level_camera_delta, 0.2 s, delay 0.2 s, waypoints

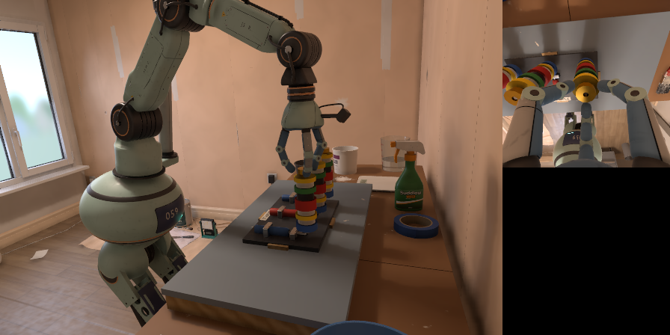R 104 197 721, 0 100 0, -84 0 -54, 40, tips 0 -28 146, 24 14 147, -24 14 147. Base. Camera 1196, -2 25 97, 100 8 0

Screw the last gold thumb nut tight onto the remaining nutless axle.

R500499501500389499500i500501500m500499500 B500500500
